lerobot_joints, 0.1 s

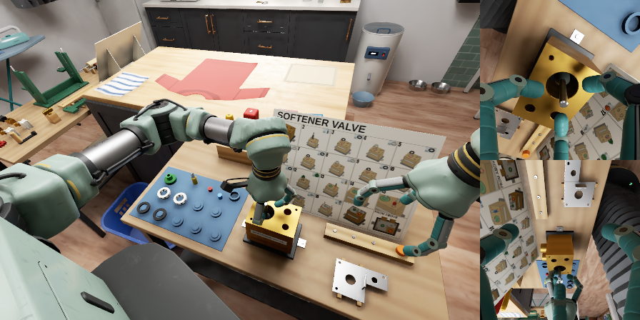R joints 101 41 -95 92 -99 100 32, 516 -177 242, -8 26 -96, -97 20 14, 110, tips 0 -63 147, 55 31 147, -55 31 147. L joints 75 23 -78 110 -145 125 119, 439 61 132, 0 0 -100, 22 98 0, 48, tips 0 37 139, 26 -13 132, -26 -13 132. Torso joints 447. Base. Camera 178 -125 651, 49 49 -72, 64 -76 -8
{"right_j1.pos": 100.7, "right_j2.pos": 41.1, "right_j3.pos": -95.1, "right_j4.pos": 92.1, "right_j5.pos": -99.2, "right_j6.pos": 99.5, "right_j7.pos": 32.1, "right_grip.pos": 77, "right_thumb_x.pos": 0.0, "right_thumb_y.pos": -62.7, "right_thumb_z.pos": 146.7, "right_index_x.pos": 54.6, "right_index_y.pos": 31.4, "right_index_z.pos": 146.6, "right_middle_x.pos": -54.6, "right_middle_y.pos": 31.4, "right_middle_z.pos": 146.6, "left_j1.pos": 75.4, "left_j2.pos": 22.9, "left_j3.pos": -78.0, "left_j4.pos": 110.2, "left_j5.pos": -145.1, "left_j6.pos": 124.9, "left_j7.pos": 118.5, "left_grip.pos": 34, "left_thumb_x.pos": 0.0, "left_thumb_y.pos": 37.4, "left_thumb_z.pos": 139.0, "left_index_x.pos": 26.2, "left_index_y.pos": -13.2, "left_index_z.pos": 132.4, "left_middle_x.pos": -26.0, "left_middle_y.pos": -13.1, "left_middle_z.pos": 132.4, "t1.pos": 447.1, "forward.pos": 0.0, "left.pos": 0.0, "turn_left.pos": 0.0}

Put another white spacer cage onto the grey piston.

{"right_j1.pos": 100.7, "right_j2.pos": 41.2, "right_j3.pos": -95.1, "right_j4.pos": 92.2, "right_j5.pos": -99.2, "right_j6.pos": 99.5, "right_j7.pos": 32.2, "right_grip.pos": 77, "right_thumb_x.pos": 0.0, "right_thumb_y.pos": -62.7, "right_thumb_z.pos": 146.7, "right_index_x.pos": 54.8, "right_index_y.pos": 31.3, "right_index_z.pos": 146.5, "right_middle_x.pos": -54.8, "right_middle_y.pos": 31.3, "right_middle_z.pos": 146.5, "left_j1.pos": 78.8, "left_j2.pos": 24.5, "left_j3.pos": -76.6, "left_j4.pos": 112.4, "left_j5.pos": -142.1, "left_j6.pos": 127.5, "left_j7.pos": 117.5, "left_grip.pos": 36, "left_thumb_x.pos": 0.0, "left_thumb_y.pos": 33.4, "left_thumb_z.pos": 134.0, "left_index_x.pos": 29.1, "left_index_y.pos": -16.1, "left_index_z.pos": 134.4, "left_middle_x.pos": -29.9, "left_middle_y.pos": -16.1, "left_middle_z.pos": 134.4, "t1.pos": 447.1, "forward.pos": -0.1, "left.pos": 0.0, "turn_left.pos": 0.0}
